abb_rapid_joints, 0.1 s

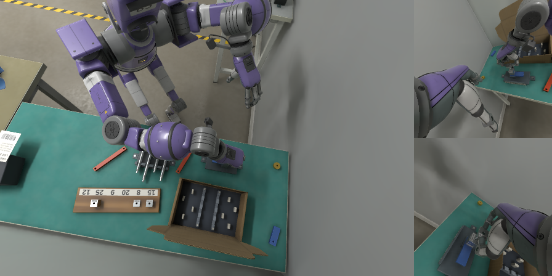R joints 122 12 -62 64 71 -74 3, 675 36 109, 0 0 -100, 71 71 0, 11, tips 18 28 107, 18 64 109, 6 44 64, -10 43 55. L joints 149 50 -73 112 83 -98 59, 517 169 248, 0 0 -100, -100 0 0, 96, tips 15 12 123, 21 -106 124, 4 -106 125, -13 -107 122. Torso joints 253. Base. Camera 726 -160 801, -23 24 -94, 57 82 7
T_ROB_R: MoveAbsJ [121.5,11.6,-61.7,63.9,70.6,-74.4,2.5], vmax, fine, tool0;
T_ROB_R: g_MoveTo 11.0;
T_ROB_R: Set_thumb [17.6,28.0,107.1];
T_ROB_R: Set_index [18.4,63.6,109.0];
T_ROB_R: Set_middle [6.1,44.3,63.5];
T_ROB_R: Set_ring [-9.9,42.6,55.5];
T_ROB_L: MoveAbsJ [148.9,50.3,-73.4,111.5,82.9,-98.1,59.3], vmax, fine, tool0;
T_ROB_L: g_MoveTo 96.0;
T_ROB_L: Set_thumb [15.1,12.0,123.1];
T_ROB_L: Set_index [21.1,-105.7,124.2];
T_ROB_L: Set_middle [4.0,-106.2,125.3];
T_ROB_L: Set_ring [-12.5,-106.9,121.5];
Set_torso [252.6];
Set_base [0.0,0.0,0.0];

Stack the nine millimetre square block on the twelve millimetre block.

T_ROB_R: MoveAbsJ [121.1,11.7,-61.8,64.2,70.4,-74.1,2.6], vmax, fine, tool0;
T_ROB_R: g_MoveTo 0.0;
T_ROB_R: Set_thumb [17.6,35.6,103.2];
T_ROB_R: Set_index [19.8,52.8,104.0];
T_ROB_R: Set_middle [6.1,44.4,63.5];
T_ROB_R: Set_ring [-9.9,42.6,55.4];
Set_base [0.0,0.1,0.0];
